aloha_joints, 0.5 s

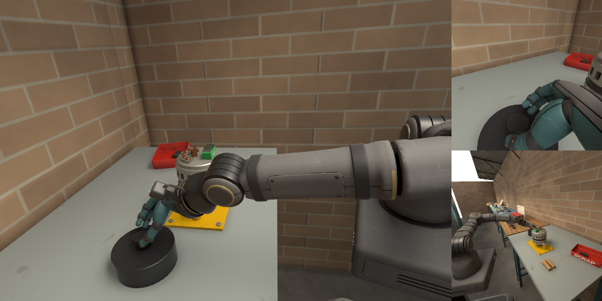R joints 83 -72 101 93 59 25 73, 534 359 73, 45 51 -73, 75 -66 0, 45, tips 13 11 104, 18 69 105, 3 68 106. Torso joints 456. Camera 203 611 390, 45 -80 -39, -88 -46 -7
[1.455, -1.256, 1.762, 1.614, 1.033, 0.443, 1.276, 0.56, 0.013, 0.011, 0.104, 0.018, 0.069, 0.105, 0.003, 0.068, 0.106, 0.456]

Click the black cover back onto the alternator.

[1.468, -1.277, 1.784, 1.603, 1.045, 0.425, 1.285, 0.35, 0.013, 0.018, 0.104, 0.017, 0.060, 0.105, 0.003, 0.057, 0.106, 0.456]
